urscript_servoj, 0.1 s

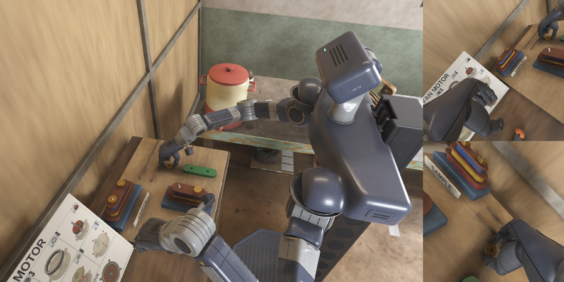R joints 34 59 -78 90 37 -69 36, 567 -90 27, 0 1 -100, 96 27 0, 12, tips 15 28 124, 15 65 125, 7 44 69, -10 40 61, -21 39 55. L joints 77 73 -53 107 80 -93 2, 438 333 215, -1 -1 -100, -94 33 0, 40, tips 15 -19 124, 21 -74 126, 4 -74 126, -12 -75 122, -27 -76 110. Torso joints 530. Base. Camera 269 640 912, 12 -72 -69, -98 -20 4
servoj([0.5965, 1.0268, -1.3582, 1.5627, 0.6515, -1.2031, 0.6261]) # right
rq_move(224) # right
set_thumb([0.015, 0.028, 0.124]) # right
set_index([0.015, 0.065, 0.125]) # right
set_middle([0.007, 0.044, 0.069]) # right
set_ring([-0.010, 0.040, 0.061]) # right
set_little([-0.021, 0.039, 0.055]) # right
servoj([1.3379, 1.2682, -0.9220, 1.8753, 1.4044, -1.6213, 0.0366]) # left
rq_move(150) # left
set_thumb([0.015, -0.019, 0.124]) # left
set_index([0.021, -0.074, 0.126]) # left
set_middle([0.004, -0.074, 0.126]) # left
set_ring([-0.012, -0.075, 0.122]) # left
set_little([-0.027, -0.076, 0.110]) # left
set_torso([0.530])
set_base([0.000, 0.000, 0.0000])

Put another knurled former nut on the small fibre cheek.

servoj([0.5952, 1.0373, -1.3480, 1.5699, 0.6617, -1.2172, 0.6248]) # right
rq_move(255) # right
set_thumb([0.016, 0.043, 0.120]) # right
set_index([0.017, 0.050, 0.121]) # right
set_middle([0.007, 0.044, 0.067]) # right
set_ring([-0.010, 0.040, 0.059]) # right
set_little([-0.021, 0.039, 0.054]) # right
rq_move(149) # left
set_thumb([0.016, -0.019, 0.124]) # left
set_base([0.000, 0.000, -0.0003])
